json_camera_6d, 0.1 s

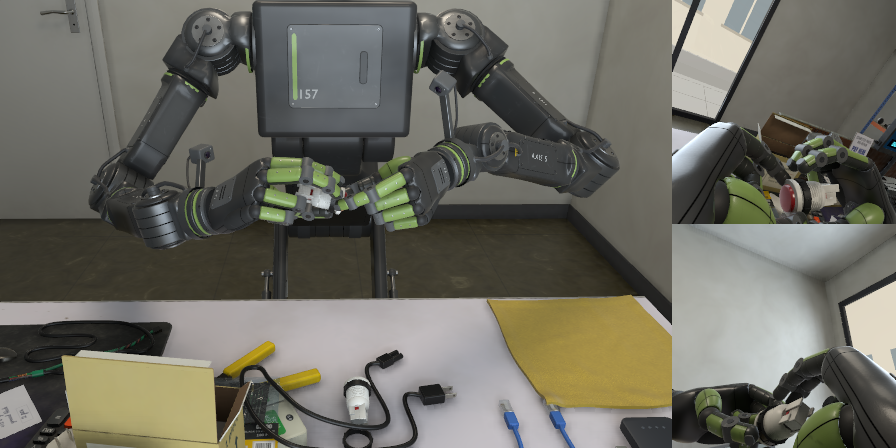R -11 -30 698, 97 20 12, 20 -48 -86, 42, tips 15 18 124, 23 75 126, 6 75 126, -10 40 65, -22 39 59. L 11 -29 703, -95 32 4, -5 -25 97, 14, tips 16 -28 124, 16 -69 125, 7 -45 63, -10 -43 56, -22 -42 51. Camera 499, 1 -91 -42
{"right": {"position": [-0.011, -0.030, 0.698], "rotation": [0.113, -0.856, 0.504, 0.202, -0.476, -0.856], "gripper": 0.042, "thumb": [0.015, 0.018, 0.124], "index": [0.023, 0.075, 0.126], "middle": [0.006, 0.075, 0.126], "ring": [-0.010, 0.040, 0.065], "little": [-0.022, 0.039, 0.059]}, "left": {"position": [0.011, -0.029, 0.703], "rotation": [-0.317, -0.914, -0.254, -0.047, -0.252, 0.967], "gripper": 0.014, "thumb": [0.016, -0.028, 0.124], "index": [0.016, -0.069, 0.125], "middle": [0.007, -0.045, 0.063], "ring": [-0.010, -0.043, 0.056], "little": [-0.022, -0.042, 0.051]}}

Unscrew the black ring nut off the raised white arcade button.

{"right": {"position": [-0.012, -0.032, 0.699], "rotation": [0.106, -0.848, 0.519, 0.208, -0.491, -0.846], "gripper": 0.034, "thumb": [0.015, 0.023, 0.124], "index": [0.023, 0.069, 0.126], "middle": [0.006, 0.069, 0.126], "ring": [-0.010, 0.040, 0.065], "little": [-0.022, 0.039, 0.059]}, "left": {"position": [0.011, -0.029, 0.703], "rotation": [-0.309, -0.914, -0.264, -0.048, -0.262, 0.964], "gripper": 0.000, "thumb": [0.020, -0.052, 0.116], "index": [0.018, -0.046, 0.117], "middle": [0.007, -0.044, 0.064], "ring": [-0.010, -0.043, 0.056], "little": [-0.021, -0.042, 0.051]}}
